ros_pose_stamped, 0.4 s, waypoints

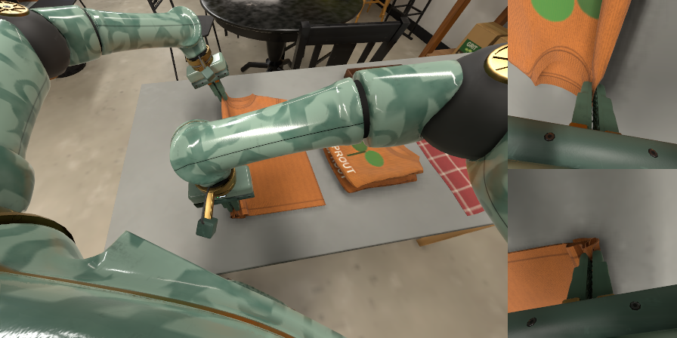R 314 136 34, 7 -10 -99, -52 85 -12, 3. L 639 333 36, 17 -26 -95, -50 81 -31, 4. Base. Camera 175 27 455, 49 21 -84, 39 -92 0
right_pose: {position: {x: 0.3135, y: 0.1363, z: 0.0341}, orientation: {x: -0.270, y: 0.961, z: -0.059, w: 0.017}}
right_gripper: {position: 0.0034}
left_pose: {position: {x: 0.6393, y: 0.3333, z: 0.0359}, orientation: {x: -0.272, y: 0.949, z: -0.152, w: 0.047}}
left_gripper: {position: 0.0040}
base: {forward: 0.0000, left: 0.0000, turn_left: 0.000}

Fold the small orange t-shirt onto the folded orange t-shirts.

right_pose: {position: {x: 0.3074, y: 0.1445, z: 0.0215}, orientation: {x: -0.270, y: 0.961, z: -0.050, w: 0.016}}
right_gripper: {position: 0.0003}
left_pose: {position: {x: 0.6328, y: 0.3436, z: 0.0211}, orientation: {x: -0.276, y: 0.948, z: -0.152, w: 0.048}}
left_gripper: {position: 0.0005}
